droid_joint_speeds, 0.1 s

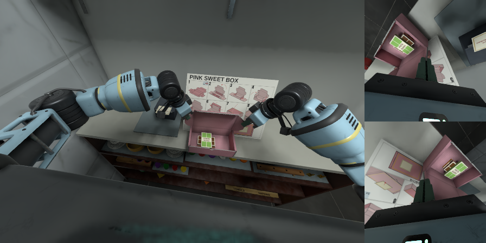R joints 63 41 -46 104 63 -89 -3, 519 -207 993, 28 25 -93, -75 66 -5, 2. L joints 88 28 -81 96 71 -72 13, 523 50 992, 25 -29 -92, 81 58 4, 2. Torso joints 497. Base. Head 9 49. Camera 118 12 1419, 65 10 -75, 15 -99 0

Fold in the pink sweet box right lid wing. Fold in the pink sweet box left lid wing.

[-0.18, -0.07, 0.01, 0.44, -0.64, -0.15, 1.41, 1.00, -0.09, -0.10, -0.01, 0.33, -0.65, -0.30, 1.62, 1.00, 0.000, 0.000, 0.000, 0.00, 0.00, 0.00]
